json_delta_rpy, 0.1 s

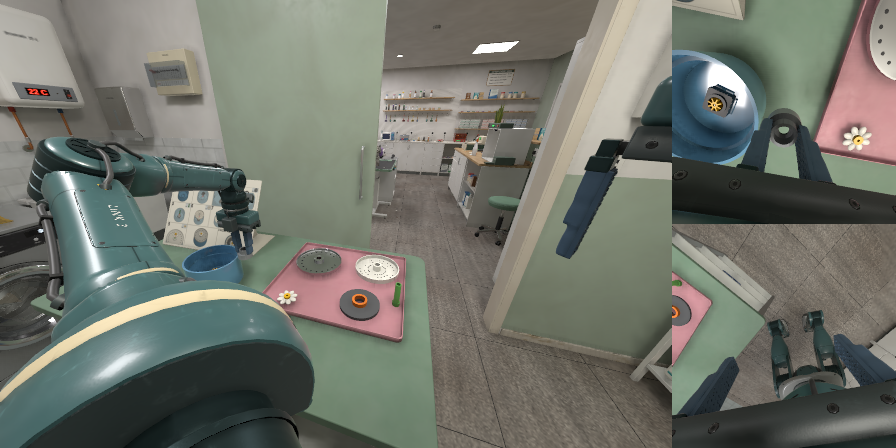R 351 33 377, 0 0 -100, 0 -100 0, 110. L 202 709 125, 0 0 -100, 59 -81 0, 28. Base. Head 54 24. Camera 83 75 472, 53 74 -41, 81 -59 0

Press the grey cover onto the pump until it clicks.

{"left": {"position": {"x": -16.0, "y": 14.6, "z": 0.5}, "grip": 0.17}}
